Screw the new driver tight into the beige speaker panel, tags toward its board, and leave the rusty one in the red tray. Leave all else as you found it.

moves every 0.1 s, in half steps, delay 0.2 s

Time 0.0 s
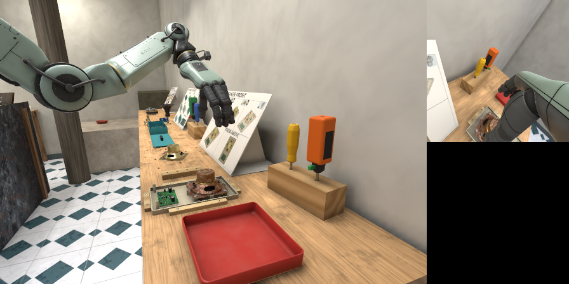C515 R500523414509599506558500418115t519487648i527625649m505626650r484626645e419499375

hold
B505500500
B516500500
B530500500
B539500500
B542500500
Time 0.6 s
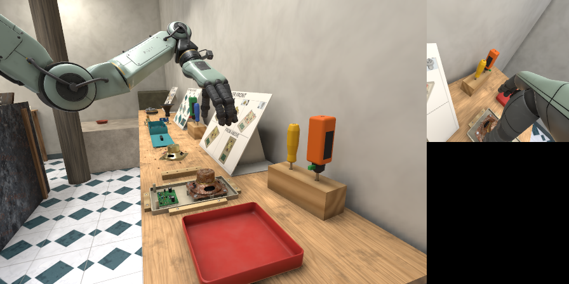C515 R506522414510599507558500418115t519487648i527625649m505626650r484626645e425499375

B537500500
B526500500
B511500500
hold
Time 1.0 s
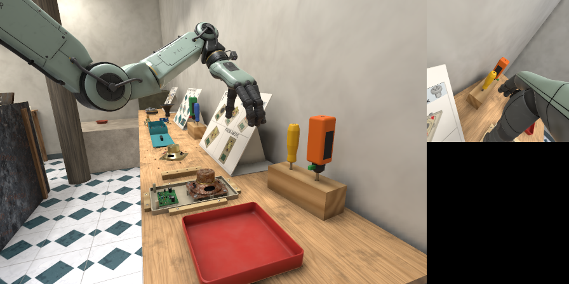C515 R523524415509599506558500418115t519487648i527625649m505626650r484626645e439499376

hold
hold
hold
hold
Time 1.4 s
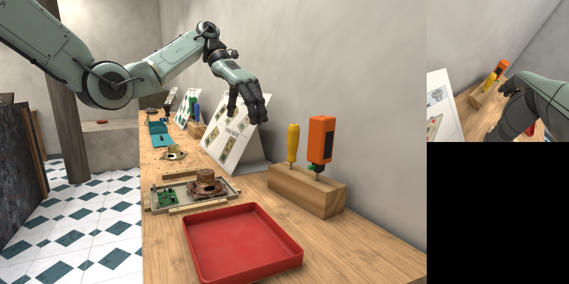C515 R522522415509599506558500418115t519487648i527625649m505626650r484626645e442499376

hold
hold
hold
hold
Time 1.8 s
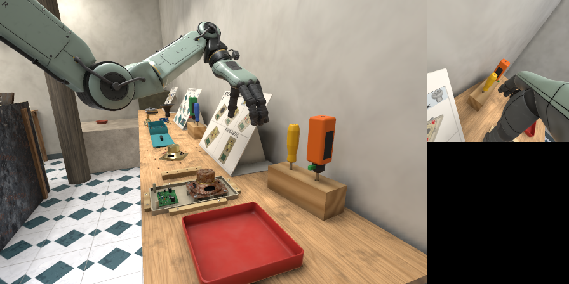C515 R523523415509599506558500418115t519487648i527625649m505626650r484626645e442499376

R504490498499494501500t500502501i500498501m500498500r500498500
R508480497496488504500t500505501i500495501m500495500r500495500
R514478491493480507500t500508501i500492501m500492500r500492500
R519482488492472509500t500509500i500491500m500490500r500490500
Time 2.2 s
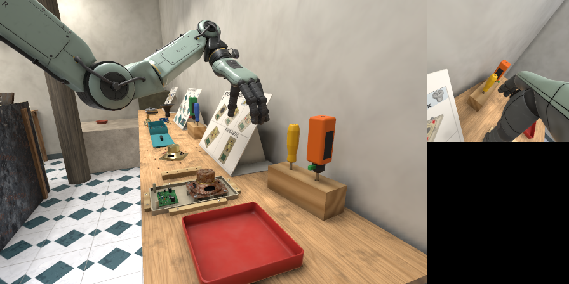C515 R523521415508600506560500420115t519489648i527624650m505625650r484625645e442499376

R522488488491466510500t500510500i500490500m500489500r500490500
R519490488489466512500t500510500i500490500m500489500r500489500
R519492485486468512500t500511500i500490500m500489500r500489500
R518494486486468509500t500511500i500490500m500489500r500489500
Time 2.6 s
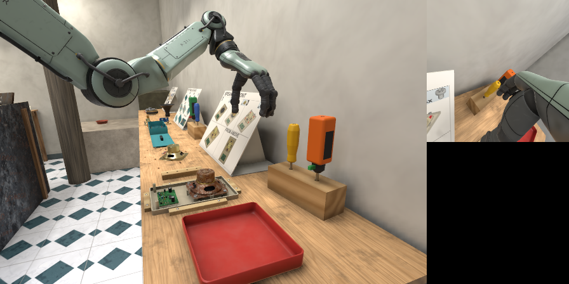C515 R527518412500600500576500435092t520500649i527611650m505612650r484613645e445497375

R518496486485468508500t500511500i500490500m500489500r500490500
R518496486485468508500t500501500i500501500m500499500r500495500
R518498486483468506500t500510500i500495500m500497500r500495500
R518500486485468505500t500499500i500499500r500499500
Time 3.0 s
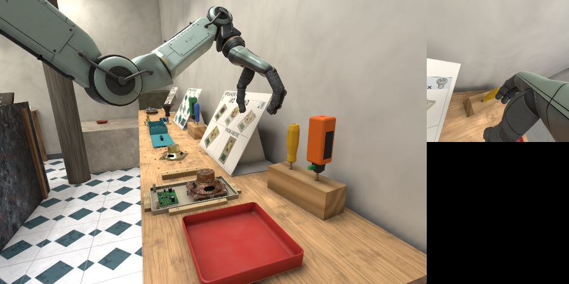C515 R531517408494599487590500456066t520514649i527598650m505598650r484599645e447496374

R516502488483468504500t500503500i500496500m500495500r500497500
R518502489483468504500t500502500i500498500m500499500r500498500
R519504488482468502500t501518498i500490499m500496499
R518508486483468501500t499500500i500499500m500498500
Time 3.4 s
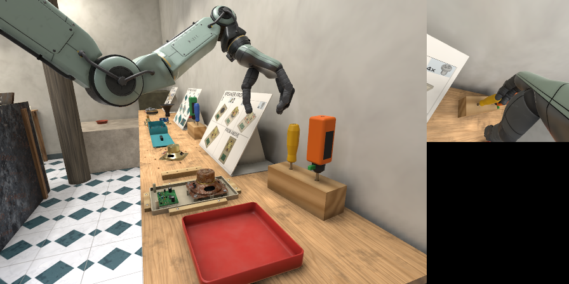C515 R535517405494596473598500480062t520516649i527597650m505596650r484596645e448497372

R516512488483468501500t500502500i500498500m500498500
R519514488482470499500t499493501i500503500
R521516489481470497500t500497500
R524520489483468495500
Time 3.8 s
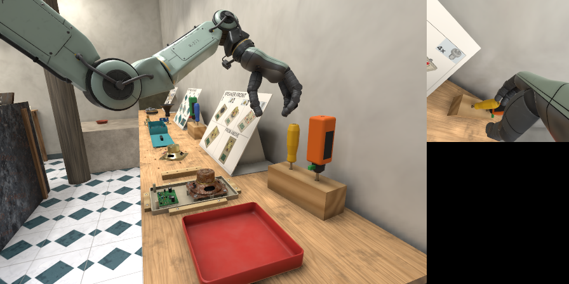C515 R539518402501591459600501505053t519522649i527593650m505594650r484595645e448498370

R525524488484468496500
R526528486483468495500
R532534483484470494500
R533538482487472494500
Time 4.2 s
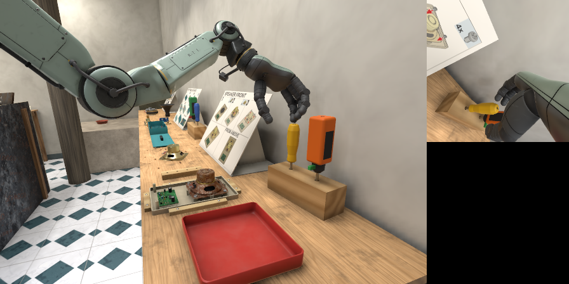C515 R546523399515585449596500529056t519519649i527594650m505594650r484595645e446502367

R527528479491480495500
R519518479497490497500
R511508488
hold
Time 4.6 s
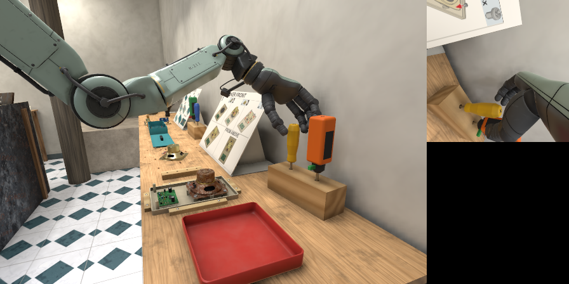C515 R553529395527579445589501545056t519519649i527594650m505594650r484595645e445506362

hold
hold
R504500490506502503500
R510500480515504508500
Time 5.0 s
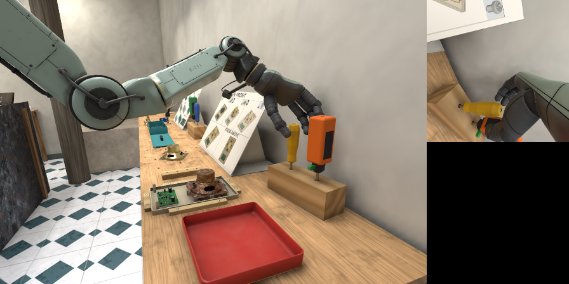C515 R553530394528579445589500546056t519519649i527594650m505594650r484595645e445506361

R516502471525508512500
R518506465529508513500
R518508462532508513500
R517510464533508514500
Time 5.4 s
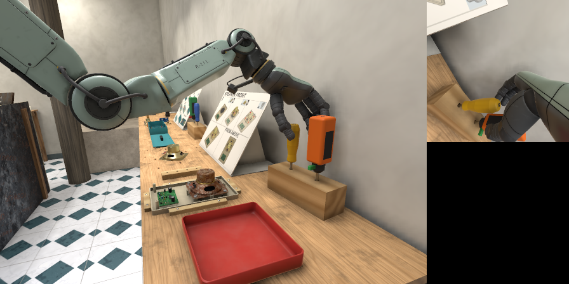C515 R556531388519589458591500542056t519519649i527594650m505594650r484595645e448506356

R517512467533506514500
R516516468533504514500
R514520470533502514500
R511524473532502513500
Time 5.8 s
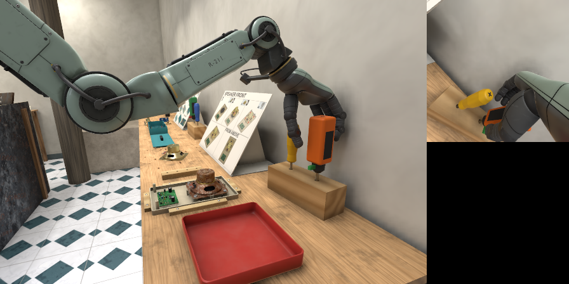C515 R559534383509597478593500538056t519519649i527594650m505594650r484595645e452505350

R509526481524502509500
R504524490514500505500
R501516496507500501500
hold
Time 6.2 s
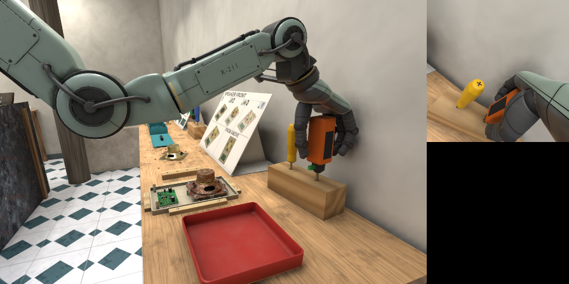C515 R561540379500600498593501537056t519519649i527594650m505594650r484595645e455505342

hold
Ri500498500m500498500r500498500
Ri500495500m500495500r500495500
Rr500495500
Ri500495500m500495500r500495500
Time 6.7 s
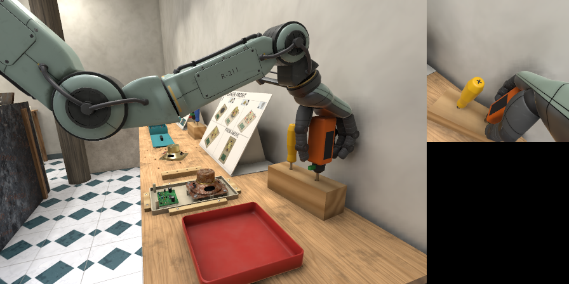C515 R561540379501600500593500537056t519519649i527594650m505593650r484594645e454506341

Ri500495500m500495500r500495500
R500502500i500495500m500495500r500495500
Ri500495500m500495500r500495500
Ri500495500m499500500r500495500
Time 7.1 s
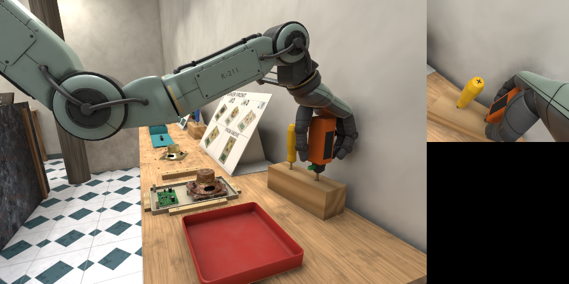C515 R561540379501600500593499537048t519519649i527586650m505586650r484587646e454506341

Ri500495500m500501500r500495500
Rt501508499i500497499m500497499r500495500
Rt502524496i500489497m501492498
Rt503538490i500480493m500488496
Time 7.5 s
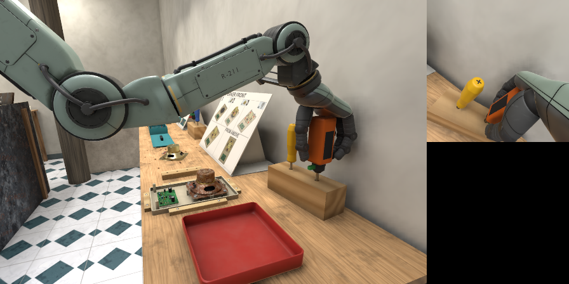C515 R561540379501600500593499537046t519519649i527582650m505585650r484581646e454506341

Rt503536489i499477492m500487495
Rt503537488i499474491m500484495r500499500
Rt502532491i499476493m501485496r500497500
Rt503536488i500474491m501485495
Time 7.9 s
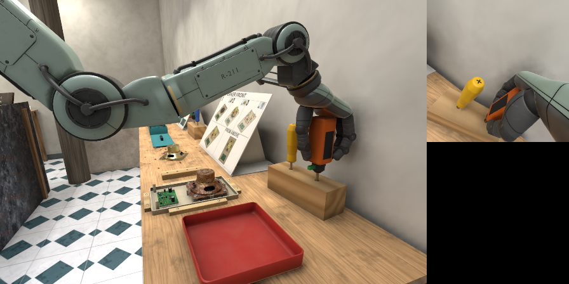C515 R561541379501600500593499537036t520527648i527581650m505583649r484578645e454506341

Ri500474492m501485495
hold
R499494499t502537488
R499480499
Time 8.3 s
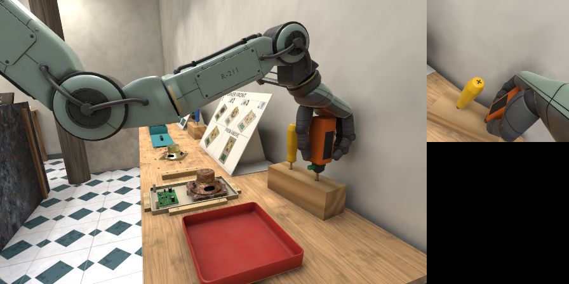C515 R561540379501600500593499537036t520527648i527581650m505583650r484576646e454506341

R500458500
R500438500
R500432500500498500500
R500432500
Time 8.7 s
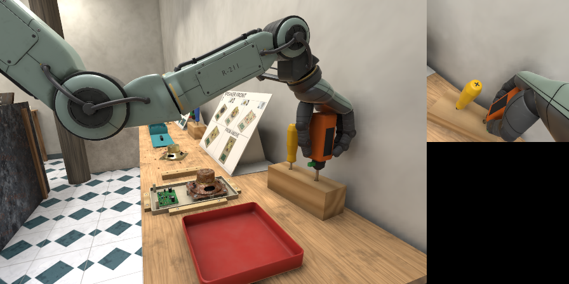C515 R561537379501600500593500537036t520527648i527581650m505583650r484575646e455505341

R489446501500498503500
R473458503
R448472507
R421482509
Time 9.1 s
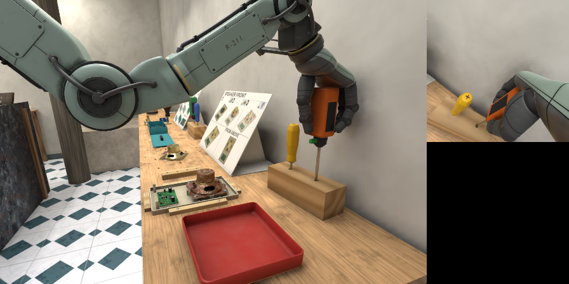C515 R560523379500600500593500538036t520527648i527581650m505583650r484575646e458502342

R403494514
R398504520501502501500
R399514524
R399520527499502501500
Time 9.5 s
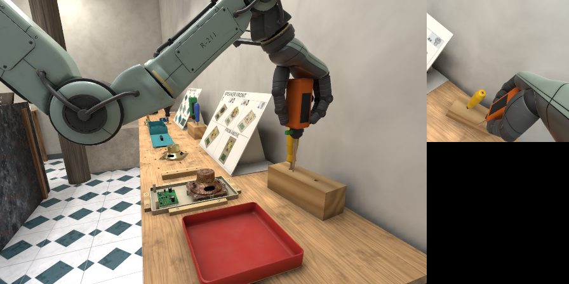C515 R544519381500600501593499538036t520527648i527581650m505583650r484575646e449509342

R401524531
R405526535
R412534537499498501500
R425542535499496501500
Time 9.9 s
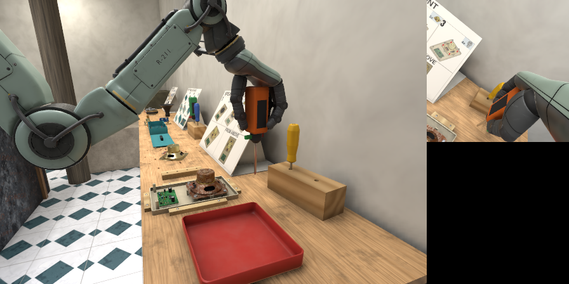C515 R520524387501600501593499536036t520527648i527581650m505583650r484575646e429520342

R450540525
R478530512
R493520505
hold
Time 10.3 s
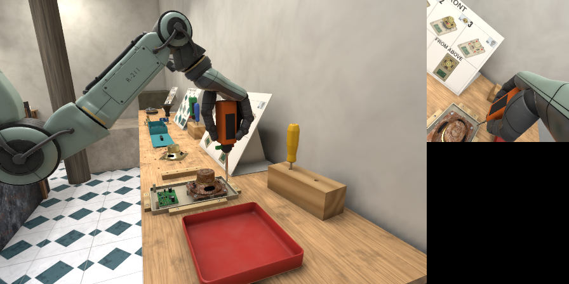C515 R506532394501600500593499538036t520527648i527581650m505583650r484575646e419524340

hold
hold
hold
R499504499
R499512499
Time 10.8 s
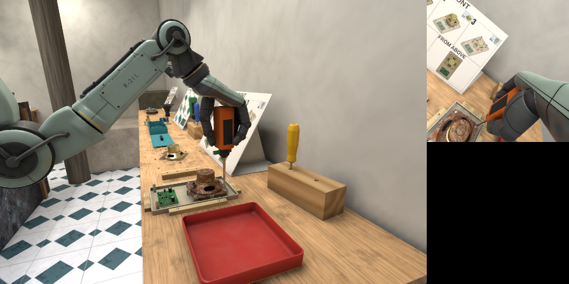C515 R506534394500600500593500538036t520527648i527581650m505583650r484575646e419525340

R500518500499500499500
R500520500
R500520500
R499520499
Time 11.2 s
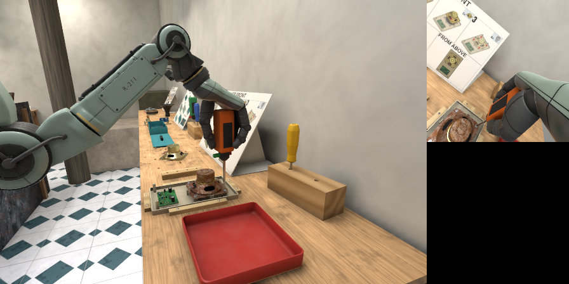C515 R506537394501600500593500538036t520527648i527581650m505583650r484575646e417525339

R499522499
hold
Rt504538487i499477492m500486495
hold
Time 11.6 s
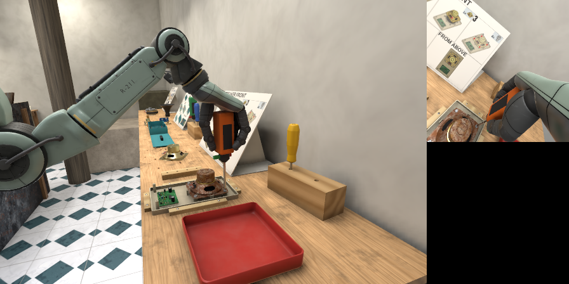C515 R506538394502600500593498538036t519527648i527580650m505583650r484575646e417525339

hold
R501522499
hold
hold
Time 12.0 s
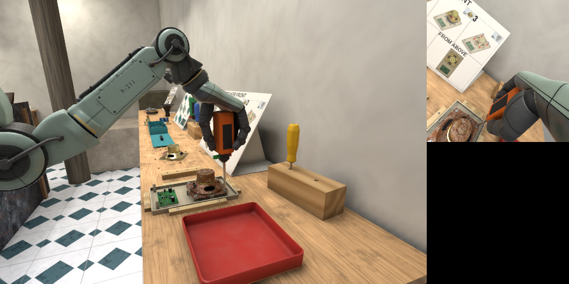C515 R506538394501600500593499538036t520527648i527581650m504583650r484575646e417525339

hold
hold
hold
hold
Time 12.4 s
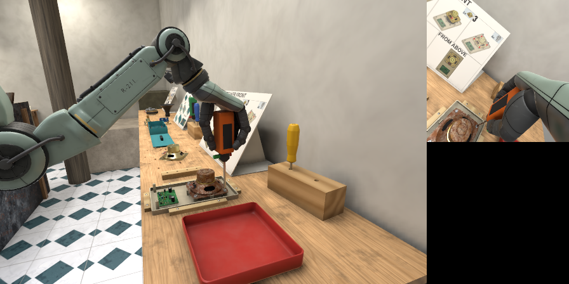C515 R506538394501600500593499538036t520527648i527580650m504583650r484575645e417525339

hold
hold
hold
hold
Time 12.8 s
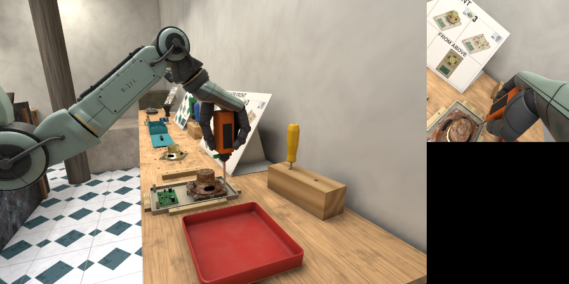C515 R506537394501600500593499538036t520527648i527580650m504583650r484575645e417525339

hold
hold
hold
hold
